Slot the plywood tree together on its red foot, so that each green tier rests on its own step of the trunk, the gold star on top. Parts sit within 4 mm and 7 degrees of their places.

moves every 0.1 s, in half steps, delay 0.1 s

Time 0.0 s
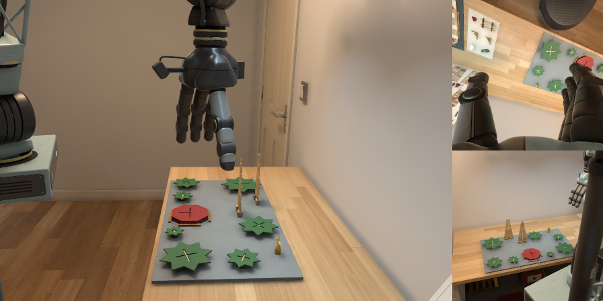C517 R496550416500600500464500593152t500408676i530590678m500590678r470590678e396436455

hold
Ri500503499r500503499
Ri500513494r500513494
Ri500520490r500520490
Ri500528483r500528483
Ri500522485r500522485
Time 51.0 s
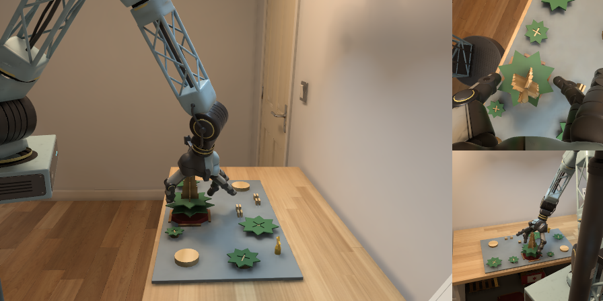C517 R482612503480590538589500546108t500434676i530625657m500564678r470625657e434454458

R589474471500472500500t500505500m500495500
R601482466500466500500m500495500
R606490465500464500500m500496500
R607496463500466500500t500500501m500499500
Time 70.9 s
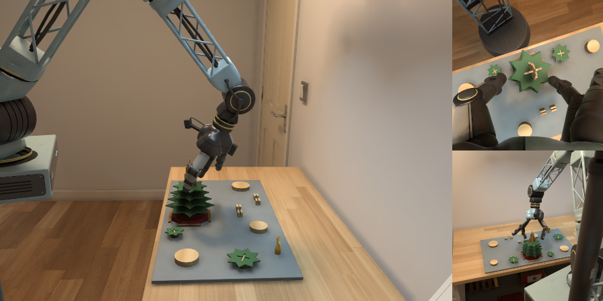C517 R485599499459590513528499596085t500445676i530624657m500553678r470623659e436455465

R559498411499484502500m500496500
R557506410500482500500i500499501m500496500r500499500
R555514409500482500500t500504500i500496504m500493500r500494505
R555518409498482499500t500501500i500500499m500499500r500501500
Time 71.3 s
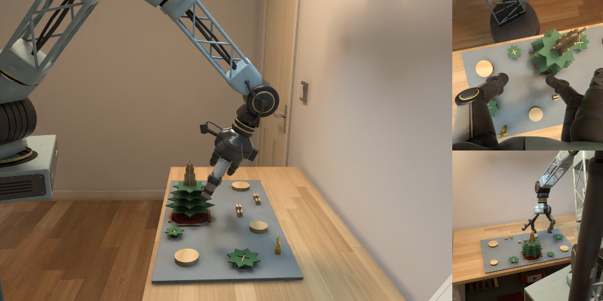C517 R497599481457590508516499599075t500449676i530624657m500547678r470623658e441459458

R555522409497484501500t500501500i500501499m500501500
R551524412498482499500m500503500
R551530412498482499500
R549536413498482499500
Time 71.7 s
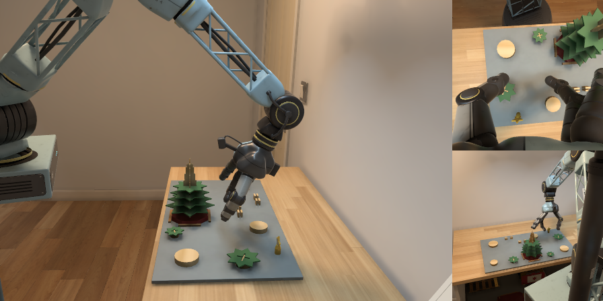C517 R508603461456590502503499600074t500450676i530625657m500547678r470624657e448468452

R544542424498484499500
R536546438498486499500
R523540460498490499500
R511530481
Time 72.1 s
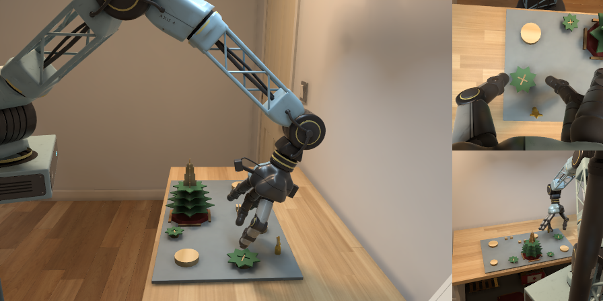C517 R517612446456590497493500600074t500450676i530625657m500547678r470624657e455478446

R502516497
hold
hold
hold
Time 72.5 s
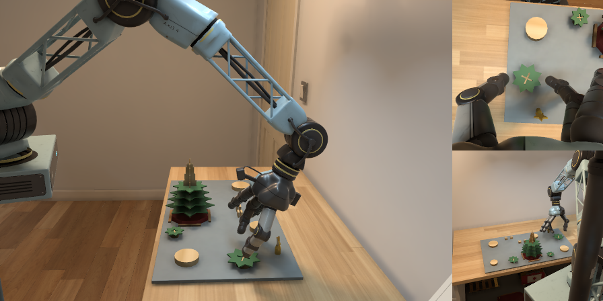C517 R518615445456590496492500600074t500450676i530625657m500547678r470624657e457482445

hold
R500500500
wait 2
R500512500
R500526500
R500544500
R500554500t500502500m500498500
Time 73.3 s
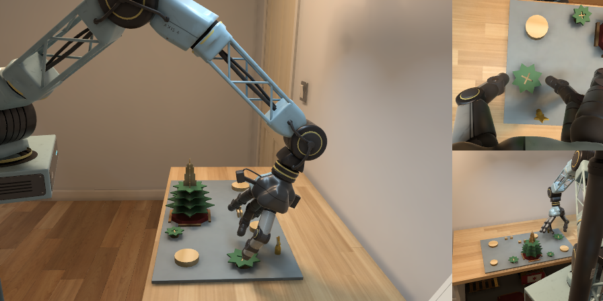C517 R518618445457590496492500600074t500450676i530625657m500547678r470624657e458483445

R498548499t500505500m500495500
R500530500
R499514502t500505500m500495500
Rt500505500m500495500
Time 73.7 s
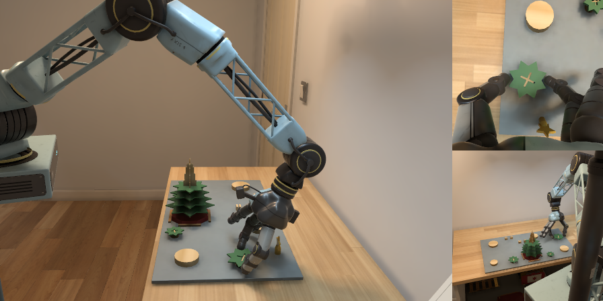C517 R518627445456590496492500600067t500453676i530625657m500544678r470624657e462488444

R500500500t500505500m500495500
Rt500503499i500499501m500496499r500499501
Rt500504499i500495504m500494499r500494505
Ri500493506r500493506
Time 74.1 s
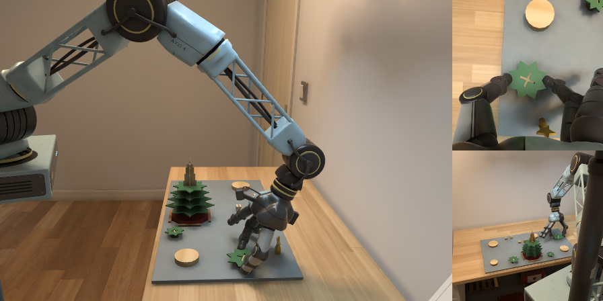C517 R518627445456590496492500600061t500457676i530625657m500540678r470624657e462488445

Rt500504499i500493506m500493499r500492506
Ri500492506r500492506
R500498500i500493505r500492506
R500488500r500492505
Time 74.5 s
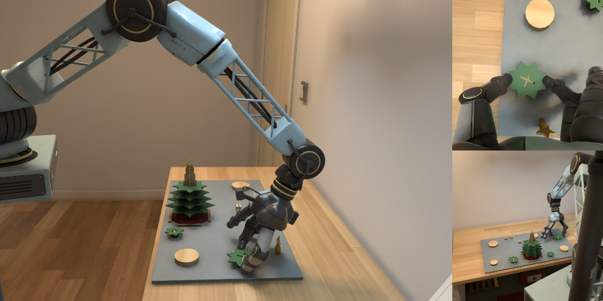C517 R518627445457590496492500600059t500457676i530617664m500540678r470615664e462488444

R501474503i500495503r500493505e489486496
R501452514500496500500t500504500i500495503r500495503
R502434529500494500500i500495503
R503424550500490500500i500496502r500498501
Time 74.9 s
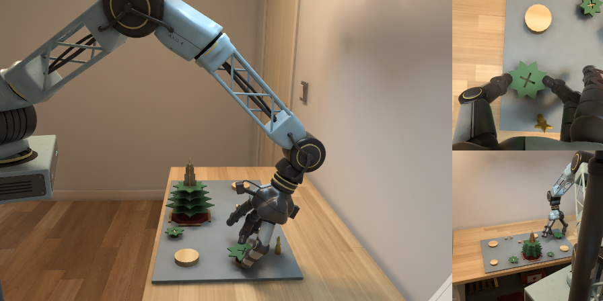C517 R518620447457590495490500599059t500457676i530609669m500540678r470607670e458483446

R499422564500488500500
R495426576499488502500
R490430580499488502500
R485436581501488503500
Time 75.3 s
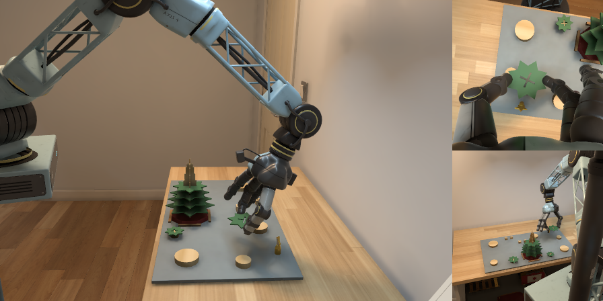C517 R518606458458590492483501599059t500457676i530605671m500540678r470605671e455476452

R476438581502488501500
R469442581500488500500
R462444582500488500500
R454448579501488503500
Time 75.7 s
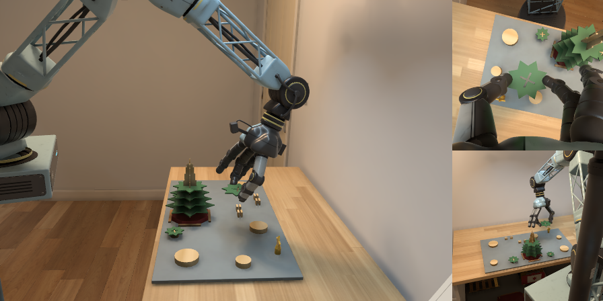C517 R513593475459590488474501597059t500457676i530605670m500540678r470605671e448467461

R446450573501488503500
R438454570502488501500
R430460568500488500500
R423470561499488502500
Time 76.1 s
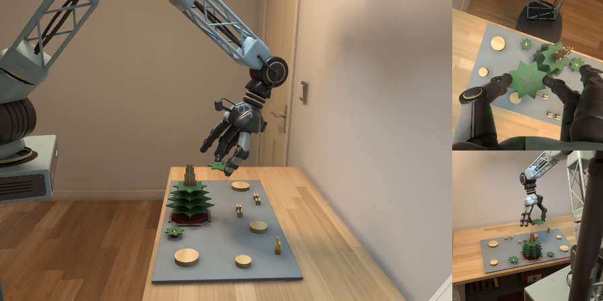C517 R502583491460590485465500594059t500457676i530605670m500540678r470605671e439457468

R418480557501488503500
R422500542501490503500
R431520531502492501500
R458530517
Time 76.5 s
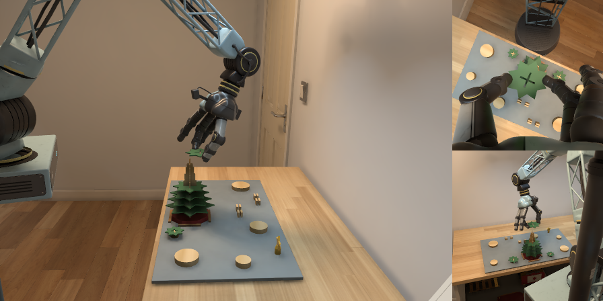C517 R485579503461590481457501590059t500457676i530605670m500540678r470605671e429449473

R483526506
R497514501
R498504499500500500500
R498500499
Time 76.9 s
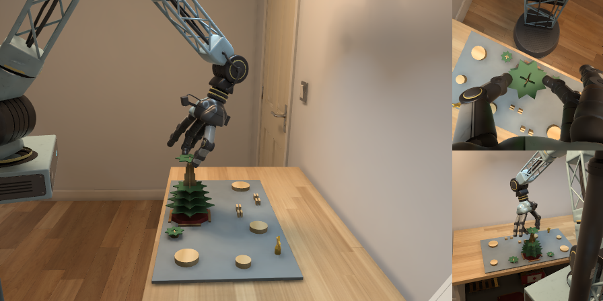C517 R480584505461590481455500589059t500457676i530605670m500540678r470605671e429449474

hold
hold
hold
hold
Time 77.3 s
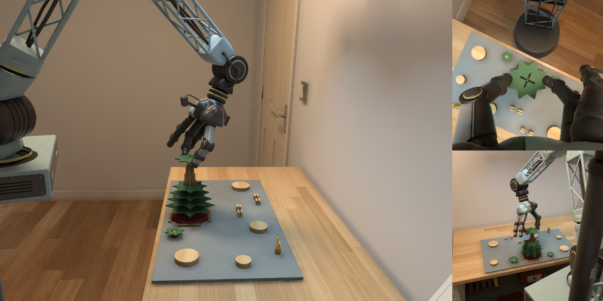C517 R480584505461590480455500589059t500457676i530605670m500540678r470605671e429449474

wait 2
R500500500
hold
R500502500
R500504500501502498500
R500510500
R500516500e511508493
R500520500
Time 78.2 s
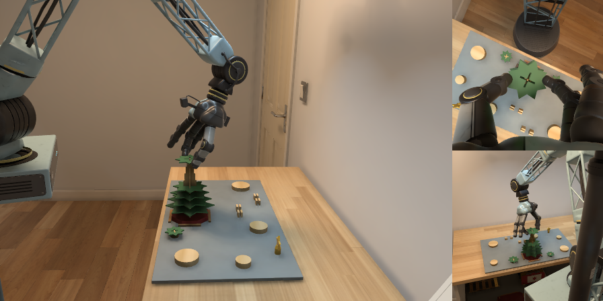C517 R480585505462590481456500590059t500457676i530605670m500540678r470605671e429449474

R500524500
R499534502
R499544502
R500548500
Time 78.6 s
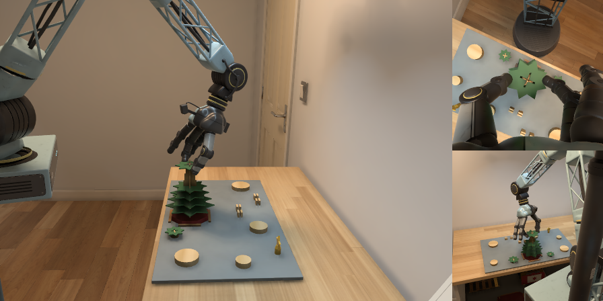C517 R479591505462590481456500590059t500457676i530605670m500540678r470605671e432451473

R500544500
R500534500
R500522500t500503499m500495499
R500510500t500501500m500498500
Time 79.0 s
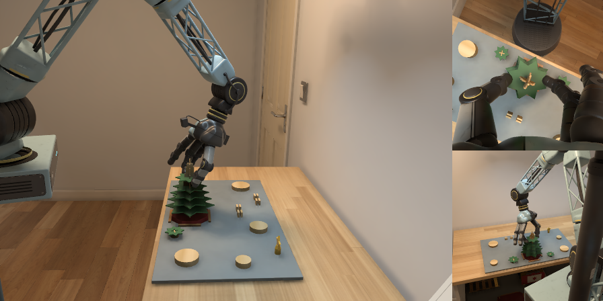C517 R480600505462590481456500590059t500457676i530605670m500540678r470605671e438456474

Rt500499500m500501500
hold
Rt500499500m500501500
Rt500499500m500501500
Rt500496500m500503500
Rt500492500i500506496m500507500r500506496
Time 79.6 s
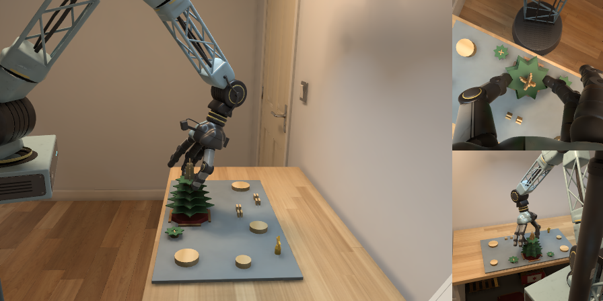C517 R480601505462591481456500590063t500456676i530605670m500541678r470605671e438456474

Rt500494500i500512492r500512492
Ri500512492r500514490
Rt500499500i500510493r500512491
Ri500508494r500508493
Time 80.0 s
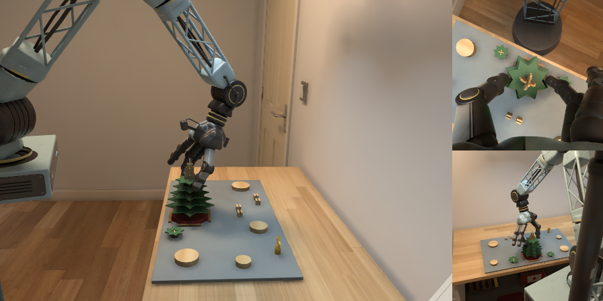C517 R480601505462591481456500590075t500450676i530617663m500548678r470617663e438456474

Ri500507495r500505496
Rr500503497
hold
Rr500501499
hold
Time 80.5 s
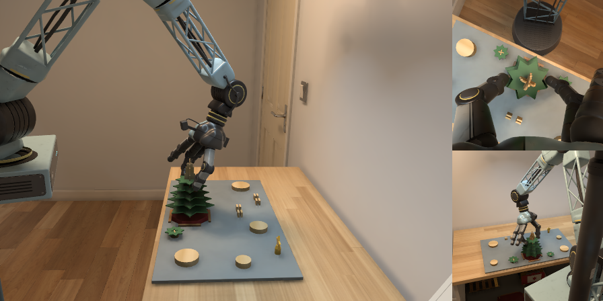C517 R480601505462591481456500590075t500450676i530625657m500548678r470624657e438456474

hold
R500488500
R503474502500498500500
R510456511500492500500
R515444525500482500500t500502500m500498500
R509442549500474500500t500505500m500495500
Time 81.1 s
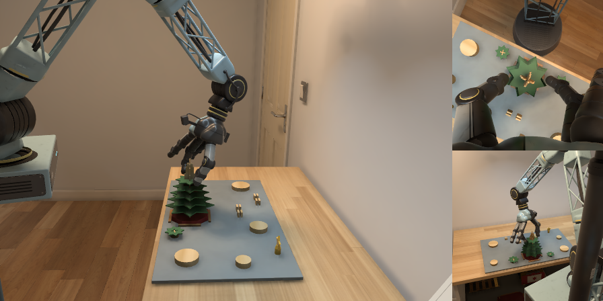C517 R480596506463591480454500589075t500450676i530625657m500548678r470625657e436454474

R495452569499468502500
R479478580499466502500t500501500m500499500
R467508585499466502500t500504499i500498502m500494499r500497503
R459536578499466502500t500501500i500500499m500499500r500500501
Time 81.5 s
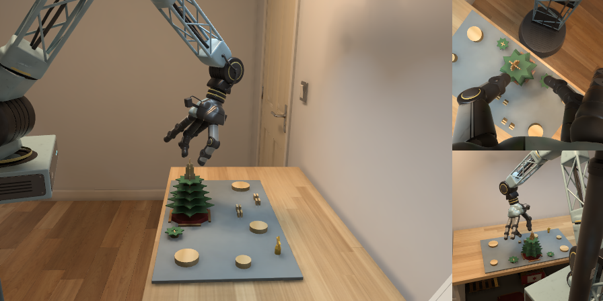C517 R480586519467591473436500577067t500453676i530625657m500544678r470625657e433452481

R461556570500464500500t500502500i500499500m500497500
R468574555500464500500i500501499m500501500r500501499
R474584540500466500500i500503497
R483584525500468500500i500503497m500501500
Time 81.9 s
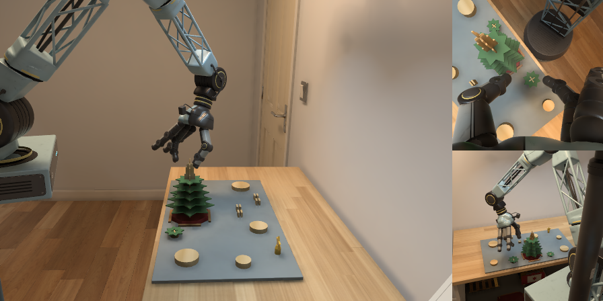C517 R473597533475590464418500557063t500455676i530620661m500541678r470624657e438457491

R492574514501472498500i500505496
R496554507501482498500i500503497
R496534502
R500516500503498499500i500505496
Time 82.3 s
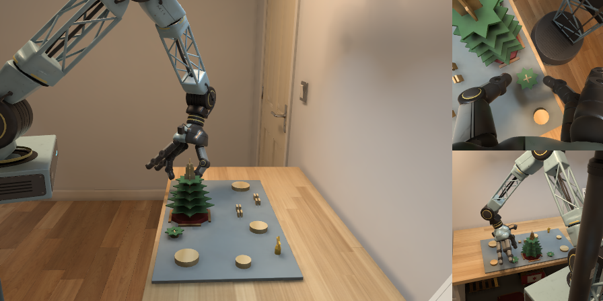C517 R470613537482590459409500541064t500455676i530621660m500542678r470624657e445464498

Ri500505496
hold
hold
hold
